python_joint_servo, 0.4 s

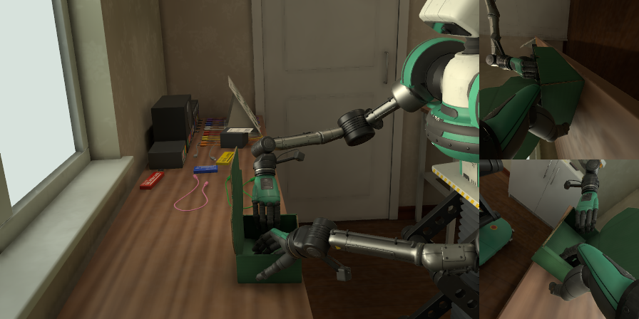R joints 47 34 -46 79 81 -76 -65, 503 -133 799, -1 -4 -100, 0 100 -4, 37, tips 15 22 124, 21 75 125, 4 73 125, -13 73 122, -28 75 109. L joints 30 42 -45 95 78 -33 -99, 544 99 794, 73 -13 -67, 17 99 -1, 36, tips 15 -21 124, 21 -72 125, 4 -72 125, -13 -72 121, -27 -75 110. Torso joints 267. Base. Camera 572 1081 1371, 1 -96 -30, -100 0 -5
right.servo_j([0.817, 0.598, -0.809, 1.383, 1.421, -1.322, -1.131])
right.gripper.move(0.037)
right.move_thumb(0.015, 0.022, 0.124)
right.move_index(0.021, 0.075, 0.125)
right.move_middle(0.004, 0.073, 0.125)
right.move_ring(-0.013, 0.073, 0.122)
right.move_little(-0.028, 0.075, 0.109)
left.servo_j([0.526, 0.726, -0.789, 1.651, 1.362, -0.576, -1.728])
left.gripper.move(0.036)
left.move_thumb(0.015, -0.021, 0.124)
left.move_index(0.021, -0.072, 0.125)
left.move_middle(0.004, -0.072, 0.125)
left.move_ring(-0.013, -0.072, 0.121)
left.move_little(-0.027, -0.075, 0.110)
torso.move(0.267)
base.move(0.000, 0.000, 0.000)

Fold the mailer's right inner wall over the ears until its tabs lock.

right.servo_j([0.799, 0.599, -0.795, 1.396, 1.426, -1.295, -1.105])
right.gripper.move(0.036)
right.move_index(0.021, 0.072, 0.125)
right.move_middle(0.004, 0.072, 0.125)
left.move_thumb(0.015, -0.022, 0.124)
left.move_index(0.021, -0.072, 0.126)
